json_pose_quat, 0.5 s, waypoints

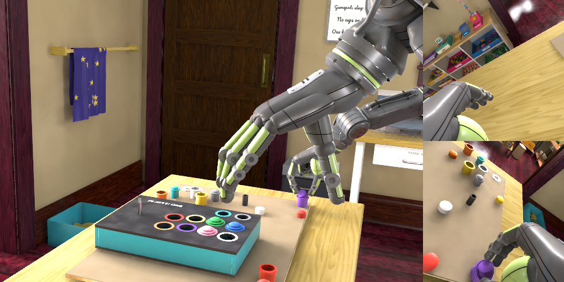R 296 -472 55, 1 1 -100, 91 -42 0, 23, tips 15 27 124, 25 65 125, 7 65 125, -10 42 56, -22 42 51. L 422 266 293, 0 0 -100, -100 0 0, 96, tips 15 12 123, 21 -106 124, 4 -106 125, -13 -107 122, -28 -104 102. Base. Camera 469 773 461, 6 -97 -23, -100 -8 5
{"right": {"position": [0.296, -0.472, 0.055], "rotation": [0.004, -0.844, -0.537, -0.006], "gripper": 0.023, "thumb": [0.015, 0.027, 0.124], "index": [0.025, 0.065, 0.125], "middle": [0.007, 0.065, 0.125], "ring": [-0.010, 0.042, 0.056], "little": [-0.022, 0.042, 0.051]}, "left": {"position": [0.422, 0.266, 0.293], "rotation": [0.001, 0.707, -0.707, 0.000], "gripper": 0.096, "thumb": [0.015, 0.012, 0.123], "index": [0.021, -0.106, 0.124], "middle": [0.004, -0.106, 0.125], "ring": [-0.013, -0.107, 0.122], "little": [-0.028, -0.104, 0.102]}, "base": [0.000, 0.000, 0.000]}

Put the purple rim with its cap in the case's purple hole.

{"right": {"position": [0.296, -0.471, 0.039], "gripper": 0.040, "thumb": [0.015, 0.019, 0.124], "index": [0.024, 0.073, 0.125], "middle": [0.007, 0.074, 0.125], "ring": [-0.010, 0.041, 0.064], "little": [-0.022, 0.040, 0.058]}, "left": {"position": [0.421, 0.266, 0.293]}}
